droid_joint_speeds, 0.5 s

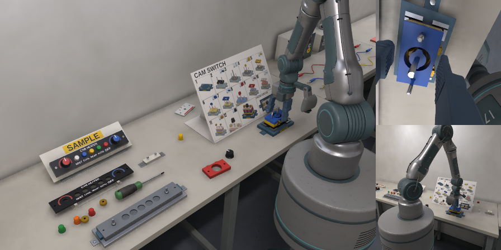R joints 20 29 131 -4 22 -115, 391 -139 61, -5 -1 -100, -99 -16 6, 65. Torso joints 169. Base. Camera -496 857 956, 69 -41 -59, -51 -86 0

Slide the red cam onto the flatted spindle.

[0.00, -0.30, -0.03, 0.04, 0.33, -0.05, 0.28, 0.000, 0.000, 0.000, 0.000]
